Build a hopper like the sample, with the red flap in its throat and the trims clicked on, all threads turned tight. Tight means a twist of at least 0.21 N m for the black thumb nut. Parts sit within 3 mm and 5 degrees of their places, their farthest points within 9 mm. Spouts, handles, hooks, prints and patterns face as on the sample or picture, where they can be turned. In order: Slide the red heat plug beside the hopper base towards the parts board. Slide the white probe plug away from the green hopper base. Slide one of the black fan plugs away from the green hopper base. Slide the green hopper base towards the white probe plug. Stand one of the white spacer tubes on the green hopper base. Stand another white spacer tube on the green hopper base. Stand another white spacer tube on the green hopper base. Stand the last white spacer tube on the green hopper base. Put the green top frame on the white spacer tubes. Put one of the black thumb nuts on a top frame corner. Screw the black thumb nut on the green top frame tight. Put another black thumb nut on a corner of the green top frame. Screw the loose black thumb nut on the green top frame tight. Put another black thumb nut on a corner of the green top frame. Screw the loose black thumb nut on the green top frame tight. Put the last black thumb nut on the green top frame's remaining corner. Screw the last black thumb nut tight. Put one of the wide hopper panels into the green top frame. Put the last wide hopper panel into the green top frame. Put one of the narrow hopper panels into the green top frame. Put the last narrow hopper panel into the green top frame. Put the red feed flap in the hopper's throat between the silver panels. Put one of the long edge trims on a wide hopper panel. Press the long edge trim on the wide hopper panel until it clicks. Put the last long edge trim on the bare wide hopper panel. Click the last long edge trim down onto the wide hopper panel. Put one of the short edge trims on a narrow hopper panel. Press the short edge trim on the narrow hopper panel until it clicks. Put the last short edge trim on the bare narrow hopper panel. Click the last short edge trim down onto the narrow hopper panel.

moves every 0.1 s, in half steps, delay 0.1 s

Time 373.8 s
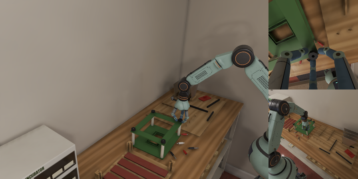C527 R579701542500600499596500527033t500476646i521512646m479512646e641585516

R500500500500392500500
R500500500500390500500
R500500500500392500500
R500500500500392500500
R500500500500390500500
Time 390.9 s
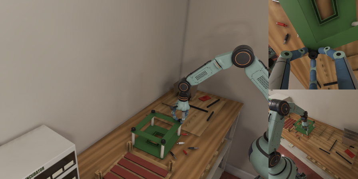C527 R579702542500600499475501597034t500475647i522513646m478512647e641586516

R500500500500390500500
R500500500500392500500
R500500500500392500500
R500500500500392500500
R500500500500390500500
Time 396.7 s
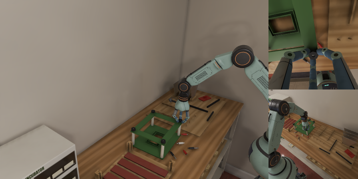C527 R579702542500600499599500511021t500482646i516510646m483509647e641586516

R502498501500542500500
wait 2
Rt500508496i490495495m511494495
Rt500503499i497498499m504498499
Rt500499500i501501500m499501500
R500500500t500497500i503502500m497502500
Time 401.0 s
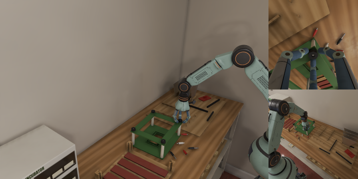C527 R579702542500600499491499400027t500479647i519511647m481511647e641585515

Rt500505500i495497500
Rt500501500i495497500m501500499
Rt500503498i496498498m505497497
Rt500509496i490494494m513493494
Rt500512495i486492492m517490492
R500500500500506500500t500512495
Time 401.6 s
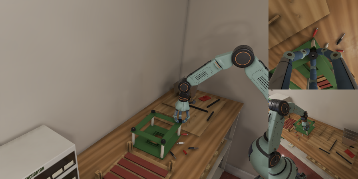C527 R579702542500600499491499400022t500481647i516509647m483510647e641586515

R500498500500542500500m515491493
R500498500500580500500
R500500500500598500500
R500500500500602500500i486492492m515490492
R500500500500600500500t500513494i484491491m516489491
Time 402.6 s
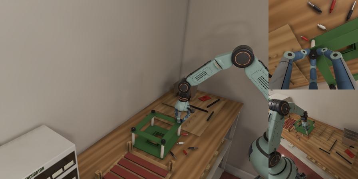C527 R579703542500600499401501516021t500482646i516509646m484509647e641586515

R501498498500602500500
R501498498500600500500
R500498500500598500500
R500498500500600500500
R500498500500602500500
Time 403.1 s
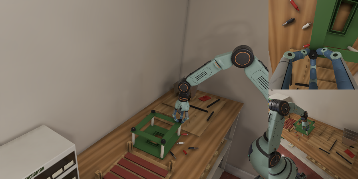C527 R579703542500600499456501590021t500482646i516509646m484509647e641586515

R500498500500602500500
R501498498499602502500t500513494i484491491m516489491
R500498500499598502500t500511495i486492492m514490492
R500498500500580500500i486493493m513490493
R500498500500564500500i483494492m512489493
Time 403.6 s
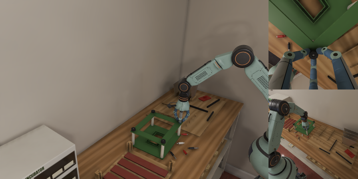C527 R580703542500600499542501591021t500481646i518507647m486511647e641586516

R497498501500558500500t500513494i480494490m513487491
R499498502500552500500t500515493i477494488m514485490
R499498502500532500500i476494488m514484490
Ri477497489m514482489
Ri477498489m514481489
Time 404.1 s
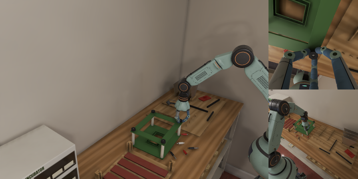C527 R579703542500600499572501570020t500482646i518504646m486512646e641586516

hold
Ri476499489m513480489
hold
Ri476501489m513479489
R503496499
Ri475501489m512478489
hold
Ri475502488m512478488
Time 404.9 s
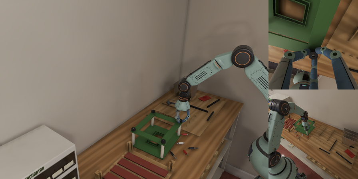C527 R579702542500600499571501570020t500482646i517505646m486511647e641586516

hold
R503496499500516500500
R503496499500542500500
R503496499500558500500t501515493i475502489m513478488
R503496499501562498500
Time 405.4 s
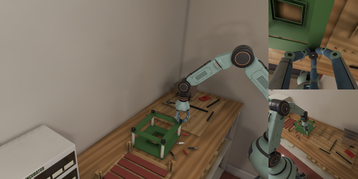C527 R579702542500600499583501555020t500482646i517505646m485511647e641586516

R503498499501548498500
R503498499500524500500
hold
hold
Rt500508497i487500495m508490495
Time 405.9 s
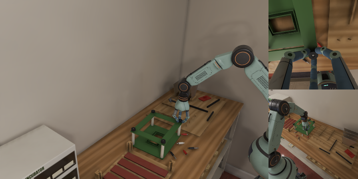C527 R579702542500600499595501532020t500482646i517504646m485512647e641586516

Rt500501500i500500501m501500500
Rt500498500i502502500m498501500
Rt500496500i503503500m495501500
Rt500492499i505507499m491502499
Ri505508500m493502500
Rt500496500i503507500m495501500
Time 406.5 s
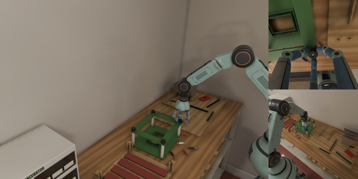C527 R580702542500600499595500531036t500474646i523509646m478514646e641585516

Ri500504500m498499500
R500490500
R500470500
R500460509502490501500
R499464524502474501500
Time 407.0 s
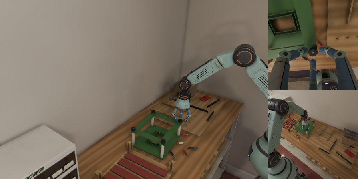C527 R579697542500600499594501534038t500473647i524513646m476514647e644583515

R500476540503460504500
R499486551504448504500
R499490557505442503500
R499490560505440503500
R501492561505438503500
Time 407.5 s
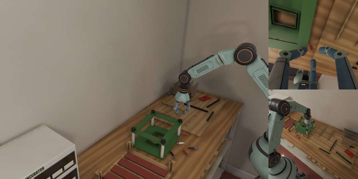C527 R579692556496600502567501574038t500473647i524513646m476513647e646584520

R500492558507440504500
R500492558508440502500
R499490560508440502500
R498490559508440502500
R499492560509440500500
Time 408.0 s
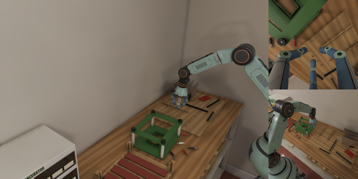C527 R579690573491600505516497599038t500473647i524513646m476513647e646586526

R500492558511440501500
R500492558511440501500
R500492558511440501500
R499490560512440499500
R500490558512442499500
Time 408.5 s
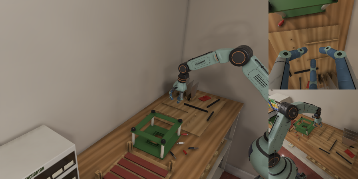C527 R579688587487599508466488593038t500473647i524513646m476513647e647590531

R500492558512440499500
R499492560514440498500
R499492560514440498500
R499490560514440498500
R500492558515442496500
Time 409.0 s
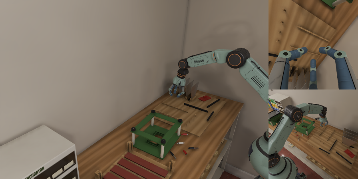C527 R578685605482598512418479553038t500473647i524513646m476513647e647597540

R500492558515442496500
R499492557515442496500
R499492560517442497500
R499492560518442495500
R500490558518442495500
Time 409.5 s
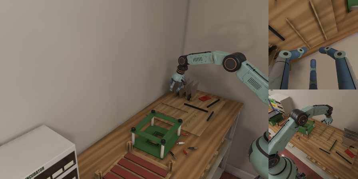C527 R578682622478596515402478498038t500473647i524513646m476513647e647606548

R498492553516446495500
R499494547515454496500
R500496536513466497500
R500496522508478497500
hold
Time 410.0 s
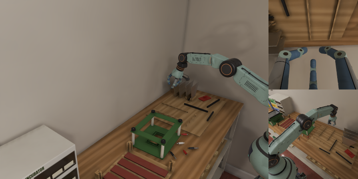C527 R578681633475595518410484460038t500473647i524513646m476513647e647616554

hold
hold
R500500500
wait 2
R499502502
hold
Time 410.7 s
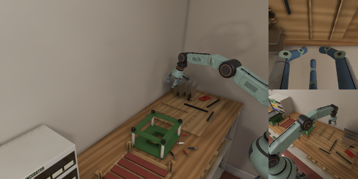C527 R578681633475595518410484459038t500473647i524513646m476513647e647617555

hold
hold
B500499500
B500496500
R500500500 B500491500
B500486500
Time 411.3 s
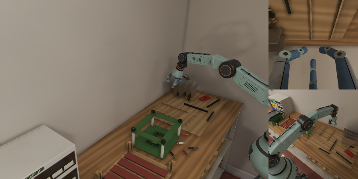C527 R578681635475595518410484459038t500473647i524513646m476513647e648617556

B500482500
B500478499
B500474499
B500470500
B500468500
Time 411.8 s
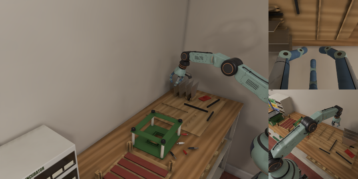C527 R586681645475595518410484459038t500473647i524513646m476513647e656617566

B500466499
B500465499
B500464499
B500463500
B500463500
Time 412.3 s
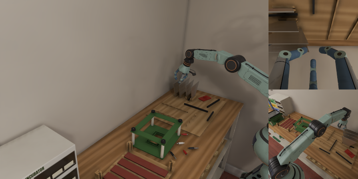C527 R599681661475595518410484460038t500473647i524513646m476513647e668617582

B499464499
B499466499
B500469500
B500471500
B500474499
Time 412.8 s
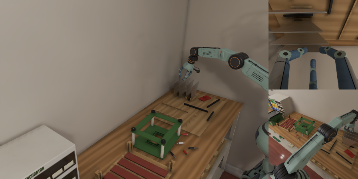C527 R610681676475595518410484460038t500473647i524513646m476513647e679617597

B500477499
B500481500
B500485500
B500490500
B500495500
